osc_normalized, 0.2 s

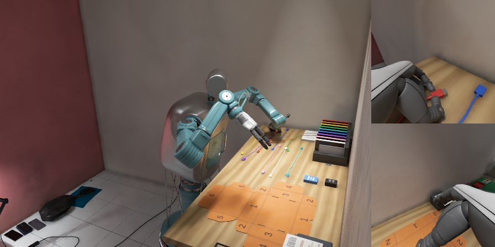R 505 -297 313, 51 35 -79, 57 -82 0, 96, tips 15 -12 123, 21 106 124, 4 106 125. L 369 575 2, 25 56 -79, 92 -40 0, 4, tips 18 -33 106, 19 -59 108, 6 -45 64. Base. Camera 807 -1431 804, -47 81 -34, 87 49 -5

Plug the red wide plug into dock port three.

[0.000, 0.000, 0.000, 0.000, 0.000, 0.000, -1.00, 0.000, 0.000, 0.000, 0.000, 0.000, 0.000, 0.000, 0.000, 0.000, 0.000, 0.004, -0.007, 0.000, 0.000, 0.000, 0.91, 0.001, 0.018, 0.011, -0.002, -0.033, 0.015, 0.000, 0.000, 0.000, 0.000, 0.000, 0.000]
